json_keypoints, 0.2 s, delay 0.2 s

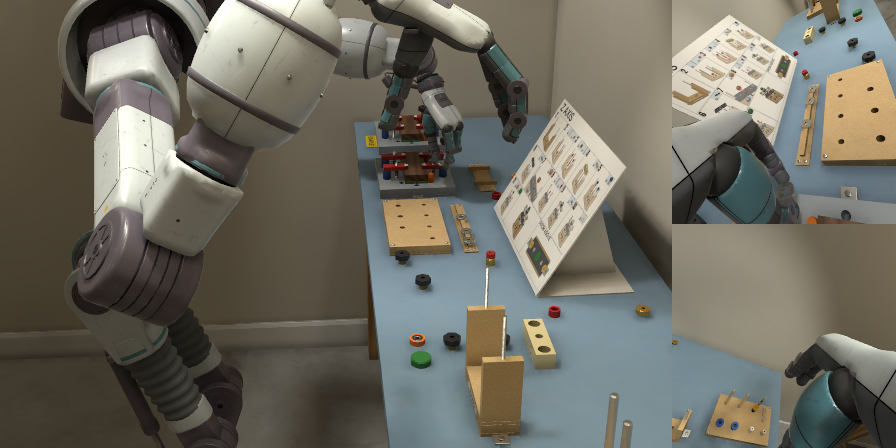R 470 -601 1352, 1 1 -100, 96 -26 1, 119, tips 21 -14 152, 30 130 154, 6 130 155. L 599 454 891, 0 1 -100, -54 84 1, 9, tips 22 -37 153, 23 -78 155, 9 -55 79. Base. Camera 331 -1613 1696, 0 91 -42, 100 -2 -3
{"right": {"points": [468.3, -601.7, 1471.8, 402.6, -582.6, 1351.2, 536.7, -619.1, 1352.4], "thumb": [21.3, -13.6, 151.9], "index": [29.9, 129.6, 153.6], "middle": [5.8, 130.3, 154.5]}, "left": {"points": [599.2, 453.4, 1010.8, 591.1, 466.7, 890.9, 606.7, 442.2, 890.6], "thumb": [21.5, -37.1, 153.2], "index": [23.4, -78.2, 154.6], "middle": [8.8, -54.9, 79.2]}, "base": [0.0, 0.0, 0.000]}

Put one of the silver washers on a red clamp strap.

{"right": {"points": [468.6, -601.8, 1472.1, 402.8, -582.7, 1351.5, 536.9, -619.2, 1352.7], "thumb": [21.2, -13.5, 151.9], "index": [30.0, 129.5, 153.6], "middle": [5.7, 130.2, 154.5]}, "left": {"points": [588.3, 503.0, 1011.1, 583.9, 512.9, 891.2, 588.9, 493.5, 891.1], "thumb": [22.5, -43.4, 151.3], "index": [24.3, -71.8, 153.0], "middle": [8.8, -54.9, 79.1]}, "base": [-0.1, 0.1, 0.000]}
